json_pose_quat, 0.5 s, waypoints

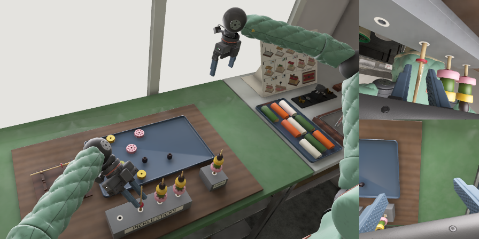R 762 -336 1198, 0 0 -100, 0 -100 0, 110. L 585 220 987, -79 -21 -57, 25 -97 0, 25. Base. Camera 208 533 1809, 48 -56 -67, -68 -72 12
{"right": {"position": [0.762, -0.336, 1.198], "rotation": [0.000, 1.000, 0.000, -0.001], "gripper": 0.110}, "left": {"position": [0.585, 0.220, 0.987], "rotation": [0.059, 0.879, 0.113, -0.459], "gripper": 0.025}, "base": [0.000, 0.000, 0.000]}

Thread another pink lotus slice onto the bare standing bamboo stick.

{"left": {"position": [0.623, 0.226, 1.002], "rotation": [0.059, 0.882, 0.113, -0.453]}}
